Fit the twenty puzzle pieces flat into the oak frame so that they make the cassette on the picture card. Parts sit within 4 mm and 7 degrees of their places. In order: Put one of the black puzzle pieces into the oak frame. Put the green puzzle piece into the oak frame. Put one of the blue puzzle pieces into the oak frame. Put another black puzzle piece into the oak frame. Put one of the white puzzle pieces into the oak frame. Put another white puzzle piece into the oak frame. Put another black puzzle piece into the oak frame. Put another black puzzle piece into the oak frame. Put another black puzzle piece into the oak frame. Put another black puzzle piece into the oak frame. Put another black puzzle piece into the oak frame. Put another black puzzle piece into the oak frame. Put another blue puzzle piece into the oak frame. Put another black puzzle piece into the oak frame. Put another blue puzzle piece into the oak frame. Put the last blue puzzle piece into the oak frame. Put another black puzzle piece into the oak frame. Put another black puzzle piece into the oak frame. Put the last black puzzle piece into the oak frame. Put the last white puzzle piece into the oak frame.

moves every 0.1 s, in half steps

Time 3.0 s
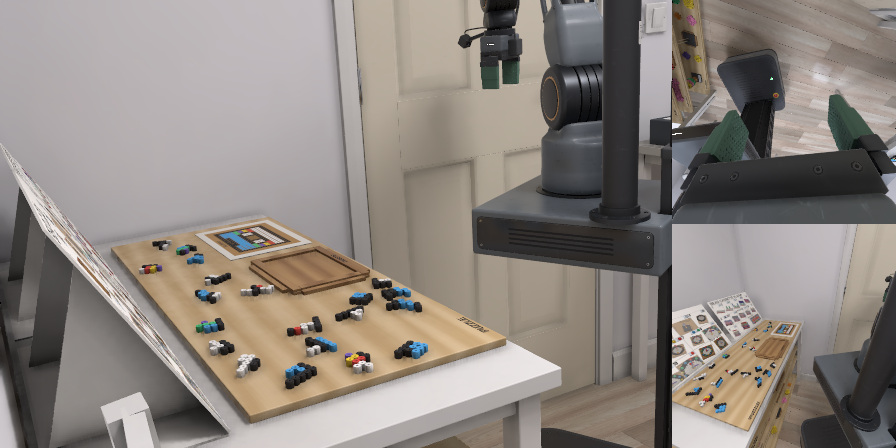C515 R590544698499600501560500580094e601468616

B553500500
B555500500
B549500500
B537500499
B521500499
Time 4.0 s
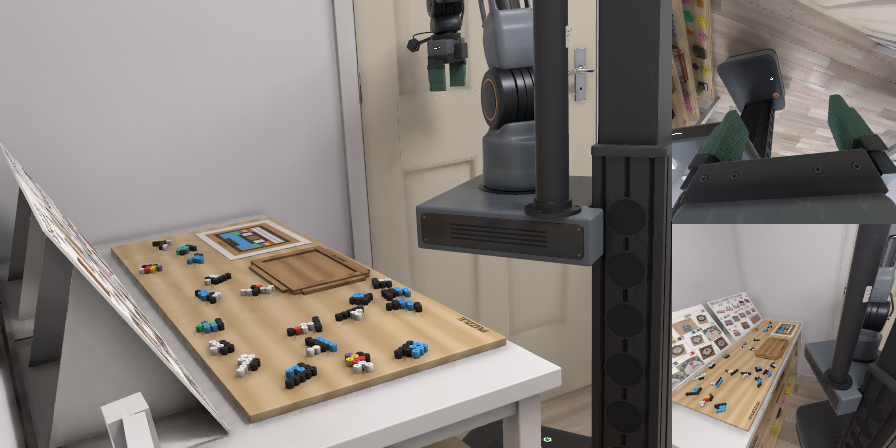C515 R562544712499600500556500583094e577468633

B509500547
R497500500 B510501555
B511501561
B513501568
B514501572
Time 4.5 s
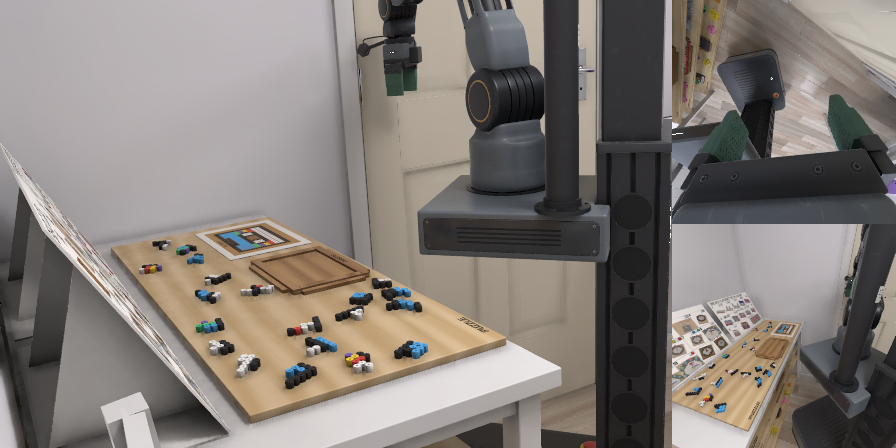C515 R532544705499600500537500593094e565468631

B515501578
R499500499 B516501581
R499500499 B517501584
B517501585
B517502587
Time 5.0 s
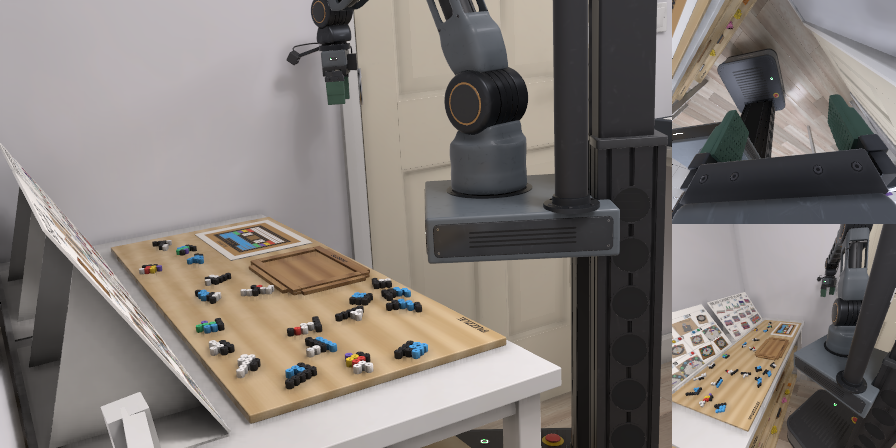C515 R498544688499600500511500599094e548468625

B516502586
B516502583
B515501578
B515501575
B514501571
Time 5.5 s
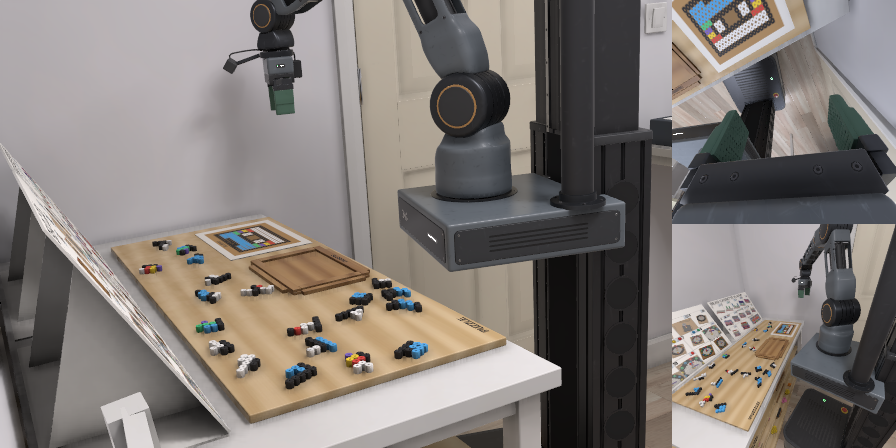C515 R466544657499600500479500598094e534468614

B513501566
B511501558
R501500501 B510501550
B508501542
B506501533
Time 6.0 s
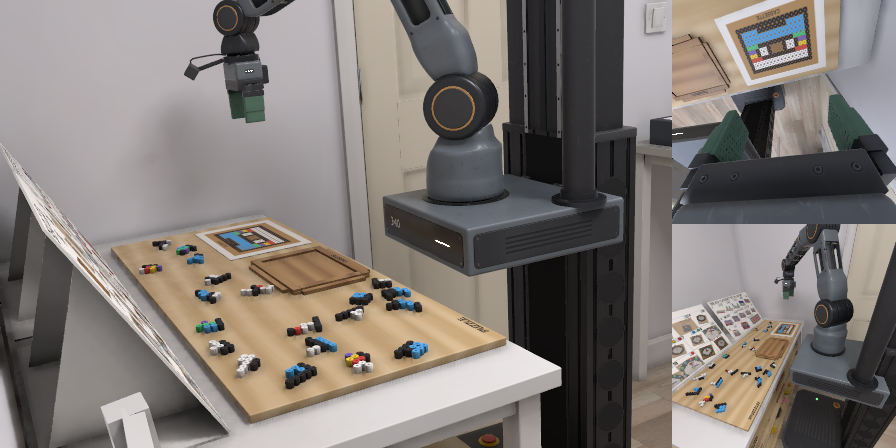C515 R451544634499600500461500592094e526468604

R501500501 B504501524
B503501515
R500500503
hold
hold
